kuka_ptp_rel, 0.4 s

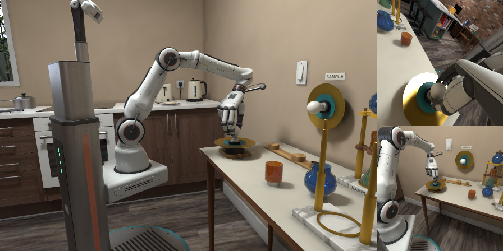R joints 22 25 81 -67 134 102, 478 -262 123, 0 -1 -100, -99 -11 0, 47, tips 22 32 177, 34 100 178, 9 100 177, -14 61 80, -31 60 72. Torso joints 332. Base. Camera -427 -929 366, 66 73 -19, 74 -68 -3

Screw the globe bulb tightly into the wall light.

PTP_REL {A1 9.31, A2 5.40, A3 -8.17, A4 13.74, A5 11.71, A6 27.78}
GRIP(32.2)
